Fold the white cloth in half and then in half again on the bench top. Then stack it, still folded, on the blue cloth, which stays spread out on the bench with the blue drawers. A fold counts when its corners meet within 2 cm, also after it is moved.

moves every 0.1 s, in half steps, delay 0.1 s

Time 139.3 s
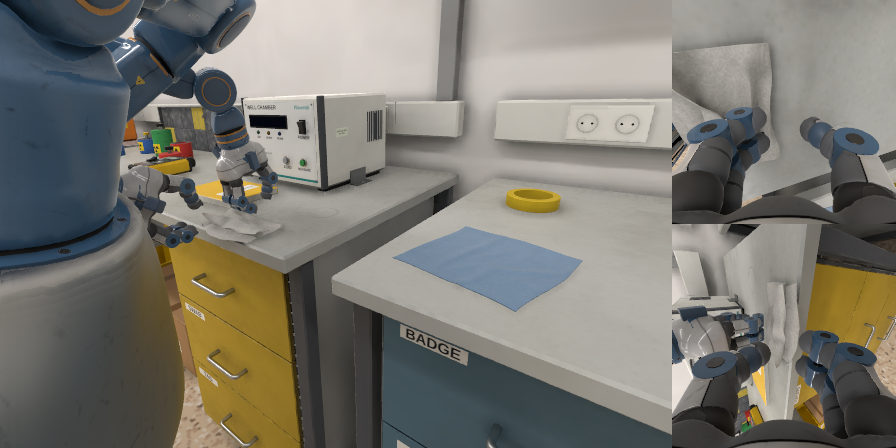C520 R435545396554553565466585460025t500476616i515523618m485523618e459469390 L457549432518596522561472574030t500527616i515475617m485474617e386472381

L500520498
L498516498
L500510498
L500504500
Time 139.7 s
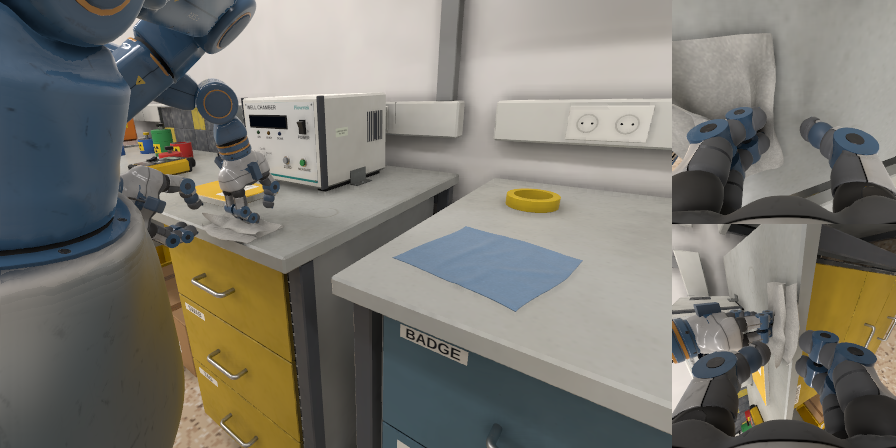C520 R435545396554553565466585460025t500476616i515523618m485523618e459469390 L457554431518596521562472574030t500527616i515475617m485474617e386474381

hold
hold
L500500498
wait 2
L500502500
L502504500
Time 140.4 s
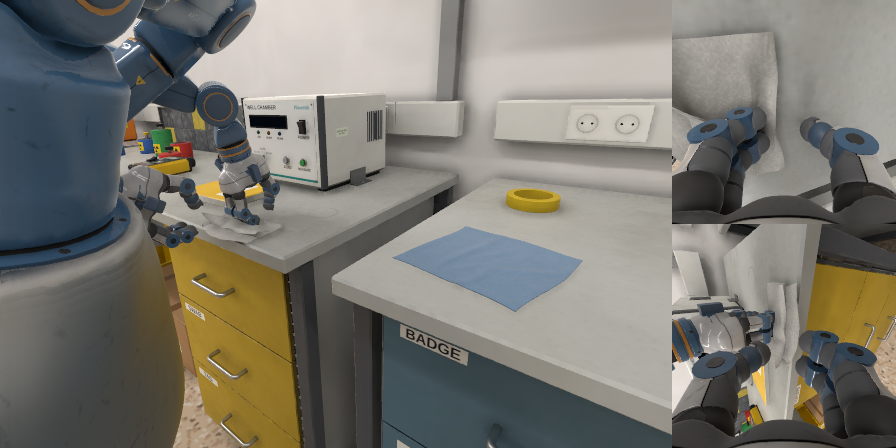C520 R435545396554553565466585460025t500476616i515523618m485523618e459469390 L457554431518596521562472574030t500527616i515475617m485474617e386475381

L504502502
L508500506
L509500513
L513500517502500498500
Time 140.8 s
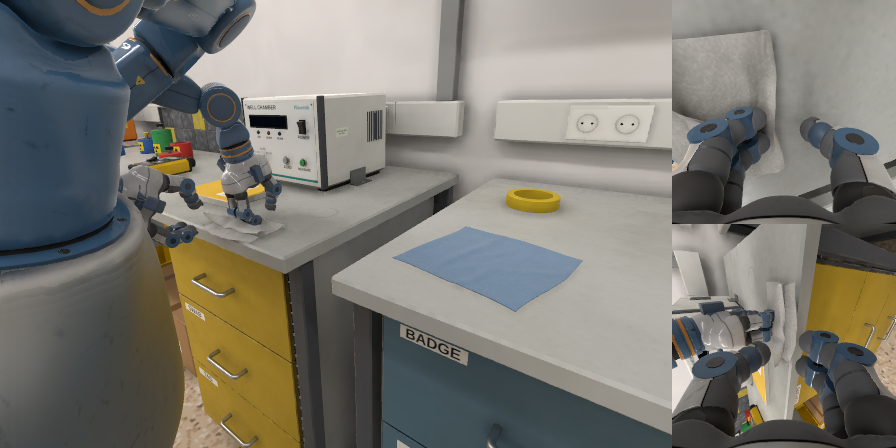C520 R435545396554553565466585460025t500476616i515523618m485523618e459469390 L459554433518596521562472574030t500527616i515475617m485475617e389476380

L517498519504500496500i500500501
L519498519m500500501
L517500519504500498500
L517500519504500498500
